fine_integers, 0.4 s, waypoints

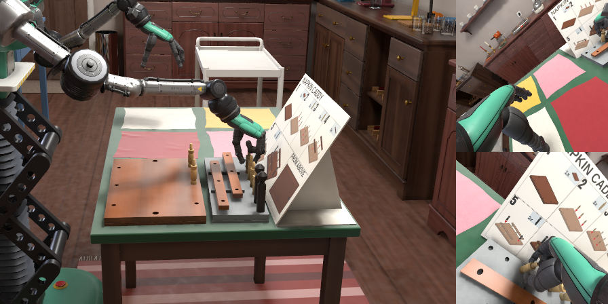R 643 -156 822, 0 -1 -100, 100 -1 0, 10, tips 15 29 124, 15 63 126, 6 44 74, -10 40 66, -21 39 59. L 418 264 990, 1 0 -100, -100 0 -1, 96, tips 15 12 123, 21 -106 124, 4 -106 125, -13 -107 122, -28 -104 102. Base. Camera 385 -1682 1406, 12 93 -34, 99 -12 3
64294,-15643,82180,22219,22087,-72,987,1470,2851,12430,1508,6307,12593,630,4369,7431,-1013,4019,6585,-2126,3898,5933,41800,26364,98967,-22197,22219,-115,9600,1503,1199,12308,2111,-10566,12424,402,-10620,12530,-1254,-10691,12154,-2814,-10436,10223,0,0,0

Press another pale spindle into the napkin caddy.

64297,-15639,82190,22251,22144,-179,0,1490,3373,12432,1670,5449,12424,624,4377,7449,-1025,4022,6530,-2091,3891,5941,41855,26359,98896,-22210,22173,-40,9600,1502,1198,12309,2111,-10566,12424,402,-10620,12530,-1255,-10691,12154,-2815,-10436,10223,-40,51,7
